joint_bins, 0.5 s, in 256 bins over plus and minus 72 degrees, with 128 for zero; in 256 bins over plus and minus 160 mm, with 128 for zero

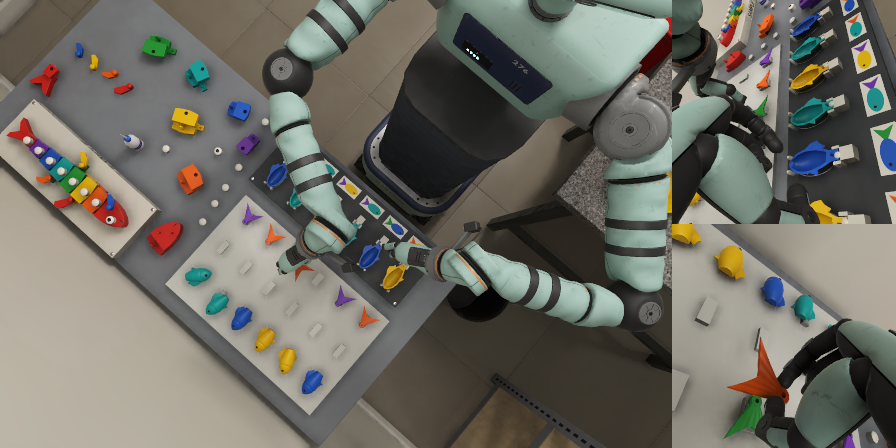R joints 83 27 -73 74 71 -97 119, 625 -42 869, 1 2 -100, 93 -35 0, 4, tips 15 26 91, 16 47 92, 5 38 54. L joints 60 62 -49 120 93 -71 28, 457 116 919, 0 1 -100, -51 86 1, 19, tips 14 -17 90, 14 -61 91, 5 -36 63. Torso joints 219. Base. Camera 569 23 1838, -7 -6 -100, -67 74 0

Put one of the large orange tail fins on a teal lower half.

114 164 132 168 126 178 49 0 128 128 128 128 128 128 128 128 128 128 128 128 128 128 128 128 62 128 128 128 128 128 128 128 128 128 127 128 128 128
